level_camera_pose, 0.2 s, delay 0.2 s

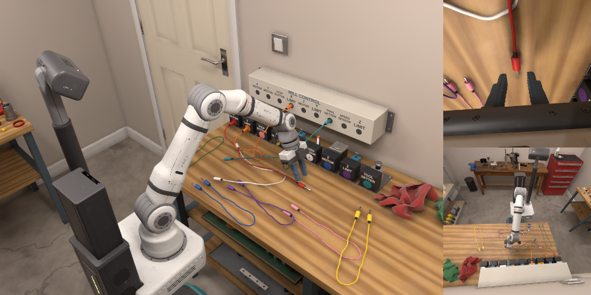R 209 1054 1229, 25 93 -28, 74 0 67, 30. Base. Camera 1110, -5 59 81, 100 9 0
R552763557525593472574500567030 B500500500

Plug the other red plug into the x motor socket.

R552766557525593472574500567030
